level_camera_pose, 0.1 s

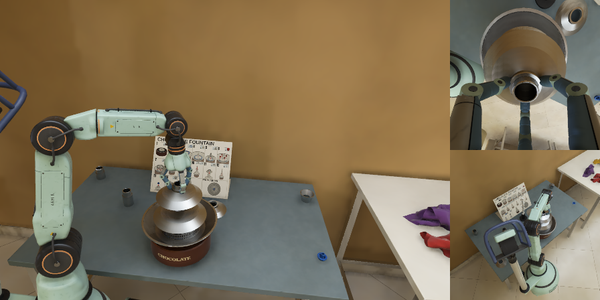R -146 609 847, 2 100 -1, 100 -2 -9, 48, tips 0 -35 146, 32 17 146, -21 13 146. Base. Camera 913, 2 47 88, 100 -4 0
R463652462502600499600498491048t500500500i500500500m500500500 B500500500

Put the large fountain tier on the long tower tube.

R463652462502600499600498491033t501528488i469477483m522483487
